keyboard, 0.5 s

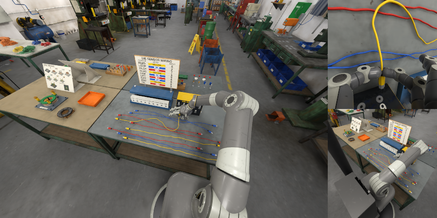R 145 842 658, -40 91 14, -88 -42 22, 0, tips 0 -14 157, 30 94 176, 0 10 159, -30 98 175. Base. Camera 889, 0 74 67, 100 0 0

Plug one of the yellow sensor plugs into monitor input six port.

> d1 f7 w4
